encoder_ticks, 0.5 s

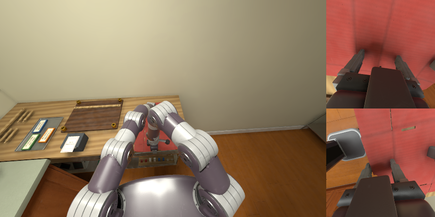R joints -33 50 26 91 -17 9 -39, 393 19 16, 9 0 -100, 100 -2 9, 55. L joints -17 85 0 44 0 51 -73, 585 27 15, 0 0 -100, -100 1 0, 90. Torso joints 865. Base. Camera 17 -6 840, 67 -6 -74, -9 -100 0
1669,2616,2347,3087,1856,2147,1605,55,1852,3013,2052,2550,2046,2626,1215,90,865,0,0,2048

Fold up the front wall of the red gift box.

1700,2578,2289,3118,1942,2209,1487,55,1851,3037,2051,2534,2044,2619,1216,91,864,0,0,2048
